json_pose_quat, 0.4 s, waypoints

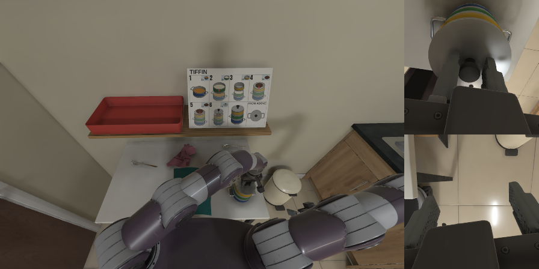R 250 -505 99, 42 2 -91, 20 -98 7, 94. L 369 -244 156, 1 0 -100, 1 -100 0, 33. Base. Head 0 48. Camera 17 -3 944, 67 0 -74, 0 -100 0
{"right": {"position": [0.250, -0.505, 0.099], "rotation": [0.013, 0.971, 0.107, 0.212], "gripper": 0.094}, "left": {"position": [0.369, -0.244, 0.156], "rotation": [0.002, -1.000, -0.007, -0.004], "gripper": 0.033}, "base": [0.000, 0.000, 0.000], "head": [-0.001, 0.838]}

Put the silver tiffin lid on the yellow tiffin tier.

{"right": {"position": [0.265, -0.435, 0.077], "rotation": [-0.055, 0.931, 0.201, 0.299]}, "left": {"position": [0.366, -0.239, 0.141], "rotation": [0.005, -1.000, -0.001, -0.001], "gripper": 0.032}}
